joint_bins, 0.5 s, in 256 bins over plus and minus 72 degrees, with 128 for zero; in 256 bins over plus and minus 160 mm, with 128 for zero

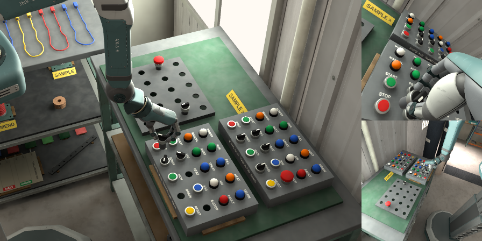R joints 32 60 122 -39 0, 453 -225 145, 0 0 -100, 85 -53 0, 22, tips 16 26 124, 21 63 125, 4 63 126. Torso joints 939. Camera -113 -1072 1276, 41 56 -72, 82 -58 2

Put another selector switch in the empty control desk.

150 131 113 140 128 18 128 128 128 128 128 128 128 128 128 128
